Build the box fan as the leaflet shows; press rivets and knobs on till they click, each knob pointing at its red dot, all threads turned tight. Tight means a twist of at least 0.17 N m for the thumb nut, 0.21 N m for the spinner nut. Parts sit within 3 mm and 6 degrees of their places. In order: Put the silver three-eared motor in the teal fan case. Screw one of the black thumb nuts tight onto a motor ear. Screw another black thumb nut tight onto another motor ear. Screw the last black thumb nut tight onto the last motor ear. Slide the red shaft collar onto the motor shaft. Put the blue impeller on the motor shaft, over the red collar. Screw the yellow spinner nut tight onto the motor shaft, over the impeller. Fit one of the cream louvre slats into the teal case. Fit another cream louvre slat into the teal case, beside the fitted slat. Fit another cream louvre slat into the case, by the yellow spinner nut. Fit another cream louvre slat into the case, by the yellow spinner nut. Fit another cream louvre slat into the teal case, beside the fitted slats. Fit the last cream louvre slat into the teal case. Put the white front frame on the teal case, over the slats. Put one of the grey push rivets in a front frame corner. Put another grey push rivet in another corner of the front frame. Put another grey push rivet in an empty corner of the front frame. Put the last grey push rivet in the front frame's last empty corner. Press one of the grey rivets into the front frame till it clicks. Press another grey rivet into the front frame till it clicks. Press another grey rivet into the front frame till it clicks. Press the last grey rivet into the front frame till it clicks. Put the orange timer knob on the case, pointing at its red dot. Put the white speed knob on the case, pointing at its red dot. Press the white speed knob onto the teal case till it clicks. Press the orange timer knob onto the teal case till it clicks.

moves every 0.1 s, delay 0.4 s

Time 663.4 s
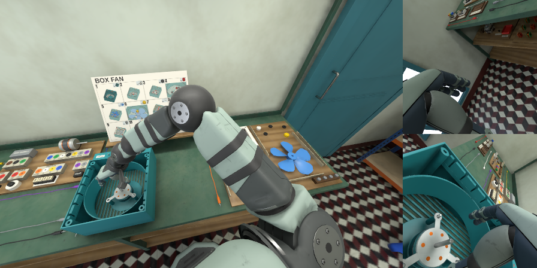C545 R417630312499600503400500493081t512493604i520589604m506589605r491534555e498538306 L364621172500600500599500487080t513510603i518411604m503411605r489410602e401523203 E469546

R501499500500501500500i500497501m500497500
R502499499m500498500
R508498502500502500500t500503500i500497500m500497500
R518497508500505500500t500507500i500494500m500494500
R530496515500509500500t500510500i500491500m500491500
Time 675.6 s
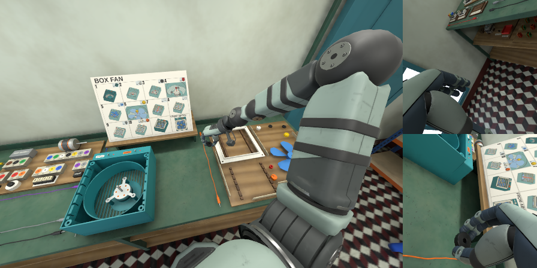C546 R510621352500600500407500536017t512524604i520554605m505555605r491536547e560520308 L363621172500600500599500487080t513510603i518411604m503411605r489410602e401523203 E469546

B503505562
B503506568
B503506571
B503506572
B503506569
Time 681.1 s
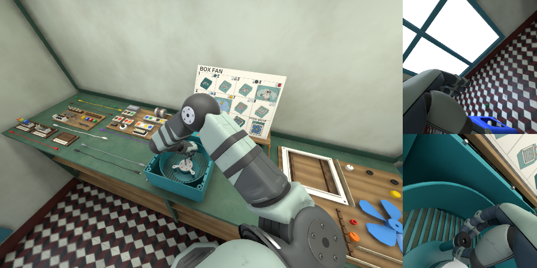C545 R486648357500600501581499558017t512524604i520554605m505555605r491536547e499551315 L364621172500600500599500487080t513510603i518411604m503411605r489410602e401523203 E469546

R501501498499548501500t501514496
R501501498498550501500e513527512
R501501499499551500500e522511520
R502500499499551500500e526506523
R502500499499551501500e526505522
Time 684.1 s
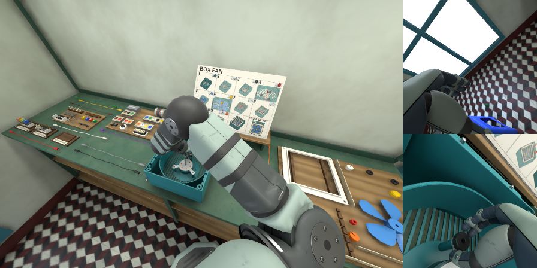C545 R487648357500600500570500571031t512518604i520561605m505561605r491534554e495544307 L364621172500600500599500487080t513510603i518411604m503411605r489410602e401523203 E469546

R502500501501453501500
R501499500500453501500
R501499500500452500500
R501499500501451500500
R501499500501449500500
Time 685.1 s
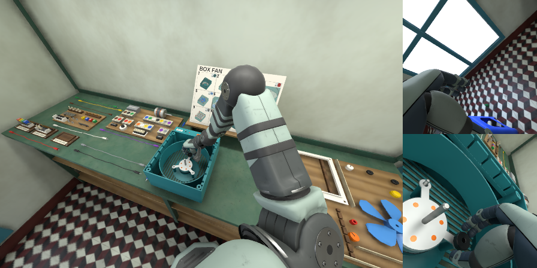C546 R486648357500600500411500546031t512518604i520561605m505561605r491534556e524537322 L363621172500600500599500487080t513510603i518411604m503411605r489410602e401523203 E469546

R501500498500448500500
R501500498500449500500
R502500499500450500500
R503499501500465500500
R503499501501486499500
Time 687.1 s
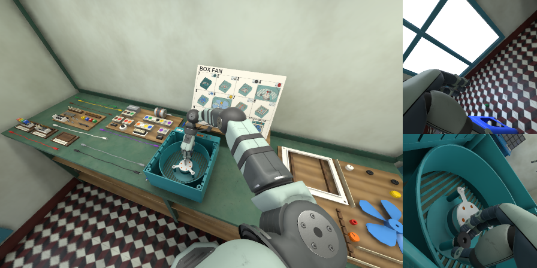C546 R486648357500600500464500407021t513523605i520555605m505556605r491534556e524571333 L364621172500600500599500487080t513510603i518411604m503411605r489410602e401523203 E469546

R500498499500553500500t502512497r500500498
R500499500500553501500r500500498
R500499500500553501500
R500499500500553500500r500500498
R500499501500552500500
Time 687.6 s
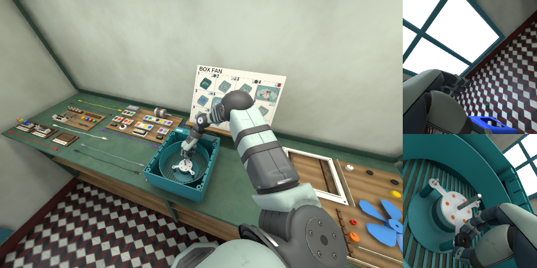C546 R486648356500600500413500450018t512524604i520554605m505555605r491534552e525553329 L363621172500600500599500487080t513510603i518411604m503411605r489410602e400523203 E469546

R501499501500552500500
R501499501500551500500r500501498
R501499501501548500500
R501499501501547500500
R502500501500548500500
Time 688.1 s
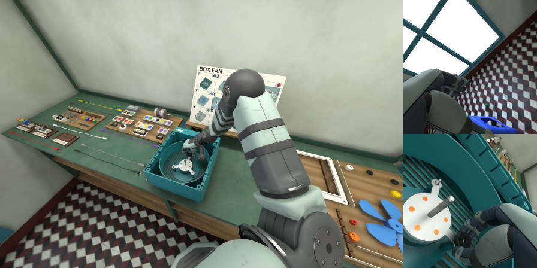C546 R486648357500600499411501546018t512524604i520554605m505554605r491534550e524538322 L363621172500600500599500487080t513510603i518411604m503411605r489410602e400523203 E469546

R502500501500549500500t503512497r500501499
R502500501500551500500
R502500501500553500500
R502499501500554500500
R503499501500554500500
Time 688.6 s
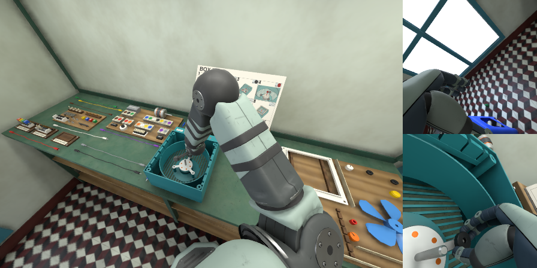C545 R486648357500600500482500598018t512524604i520554605m505554605r491535548e506535311 L364621172500600500599500487080t513510603i518411604m503411605r489410602e401523203 E469546

R503500501500554500500
R503500501500554500500
R503499501499554500500
R504499501499553500500
R504500500500553500500e492546503
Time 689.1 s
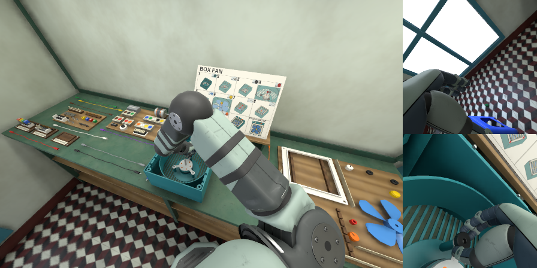C545 R486648357500600500572500570018t512523604i520554605m505554605r491536547e495545308 L364621173500600500599500487080t513510603i518411604m503411605r489410602e401523203 E469546

R503499500500553501500e500545506
R502499500499553501500
R502499500499553501500e520523519
R503499500499552500500e527505523
R503498500500546500500
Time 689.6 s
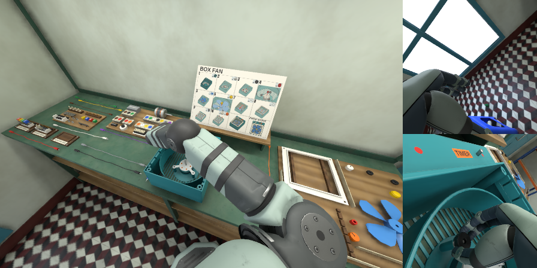C546 R487648357501600500597500477018t512523604i520554605m505554604r491536547e490566311 L364621172500600500599500487080t513510603i518411604m503411605r489410602e402523203 E469546

R503498500500527500500
hold
hold
hold
hold
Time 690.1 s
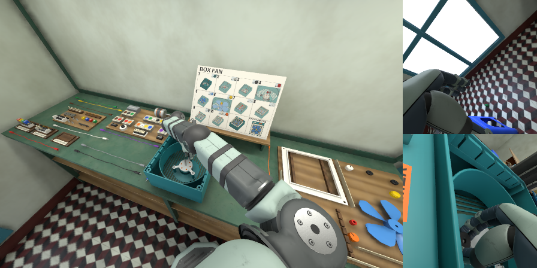C546 R486649357500600500537500407018t512524604i520554605m505555605r491536547e499578320 L364621172500600500599500487080t513510603i518411604m503411605r489410602e401523202 E469546

R502499499500498501500t503511497m500496499
R502499499500493501500t501505499i500498499m500498499
R502499499500476500500t500499500i500501500m500501500
R501499499501457500500
R501499499501449500500t500499500i500501500m500501500
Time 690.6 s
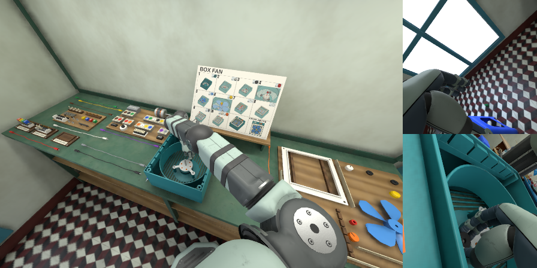C546 R486649357500600500530500405018t512524604i520554605m505555605r491536547e500578321 L364621172500600500599500487080t513510603i518411604m503411605r489410602e401523202 E469546

R501499499501447500500t500499500i500501500m500501500
R502499500500447500500t500498500i500502500m500502500
R502499500500447500500t500495500i500505500m500505500r500499501
R502500499501448500500t500496500r500499504
R502500499501448500500m500503500r500499505e501468487
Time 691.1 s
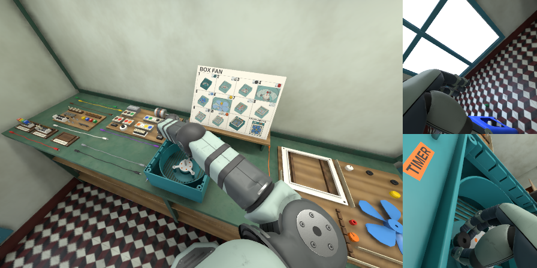C546 R486648357500600500576500435022t513522605i520556606m505556605r491536547e493571315 L364621172500600500599500487080t513510603i518411604m503411605r489410602e401523203 E469546

R502500499501448500500r500500505e512472498
R501500500501447500500r500499505e518474504
R501499501501447500500
R501499500501447500500
R501499500500447500500r500500501
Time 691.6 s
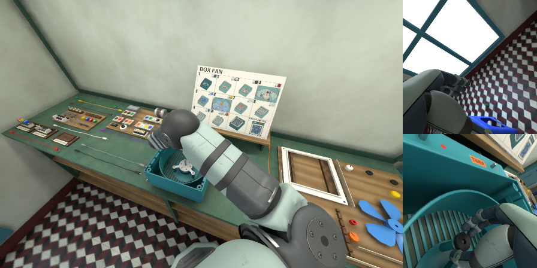C545 R487648357500600500596500529030t512518605i520561606m505561605r492535550e490552306 L364621172500600500599500487080t513510603i518411604m503411605r489410602e401523203 E469546

R501500500500448500500
R501500500501450501500
R502499501501451501500
R502499501500452500500
R501498501500453500500
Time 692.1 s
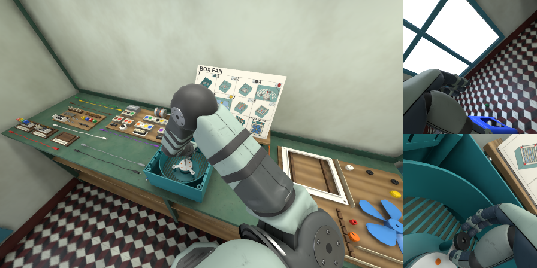C545 R486648357501600500527500596031t512518604i520561606m505561605r492534555e498538307 L364621172500600500599500487080t513510603i518411604m503411605r489410602e401523203 E469546

R501499500501452500500
R501499500501449500500
R501499500500447500500
R501500500500446500500
R501500500500446501500
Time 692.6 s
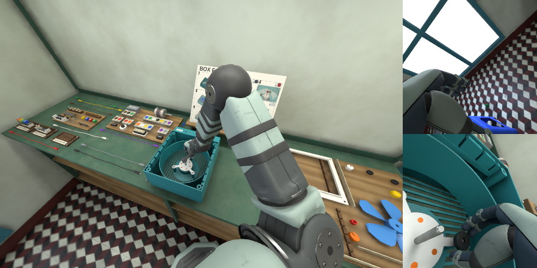C546 R486648357501600499440501580031t513518604i520561606m505561605r492534555e516534316 L364621172500600500599500487080t513510603i518411604m503411605r489410602e401523203 E469546

R501500499500447500500
R502500499500447500500
R501500499500447500500
R501501499500447500500
R501500499500447499500
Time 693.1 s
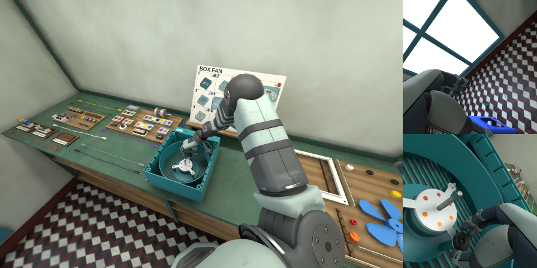C546 R486648357500600500400500495031t513518604i520561606m505561605r492534555e526544326 L363621172500600500599500487080t513510603i518411604m503411605r489410602e401523203 E469546

R502500501501460499500
R503499501501482500500
R502498499500496500500
hold
hold
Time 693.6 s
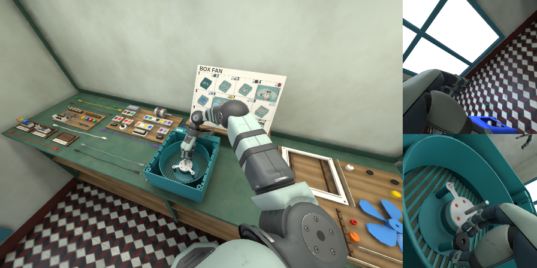C546 R485648356500600500452499413031t513518604i520561606m505561605r492534555e524567332 L364621172500600500599500487080t513510603i518411604m503411605r489410602e401523203 E469546

R501500499500501500500t500504500i500496500m500497500
R501500498t500505500i500494500m500495500
R501500498500501500500t500505500
R501499498500502500500t500505500i500495500m500495500
R502499498500502500500t500502500i500498500m500499500
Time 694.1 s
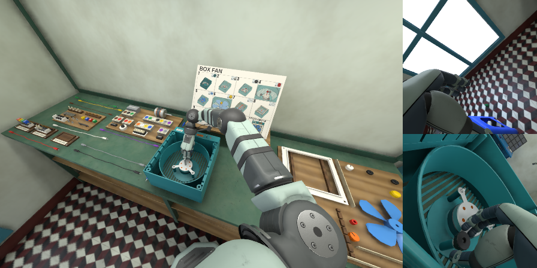C546 R486648357500600500466500406031t513518605i520561606m505561605r492534555e524572333 L364621172500600500599500487080t513510603i518411604m503411605r489410602e401523203 E469546

R501499498500506500500t501506498i500497499m500498499r500500499
R500499498500523500500t501509498i499496499m500498499r500500497
R500499498500542501500e499460494
R501498498500551501500t502511497i499495499m500496499
R501498499500553500500t502512497r500500498
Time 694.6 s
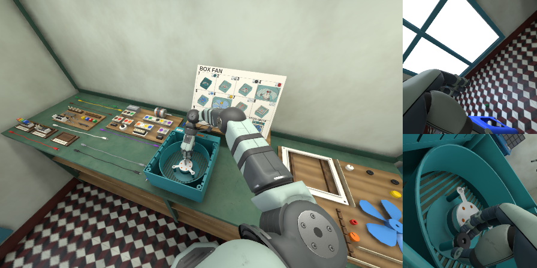C546 R486648356500600500464500407021t512522605i520555606m505556605r492534555e524571333 L364621172500600500599500487080t513510603i518411604m503411605r489410602e401523203 E469546

R501499499500553500500t503513497m500496499r500500498
R501499499500552501500i499494498m500495498r500500498
R501499500500552501500r500500498
R500499500500553500500r500501498
R500499500500553500500r500501498
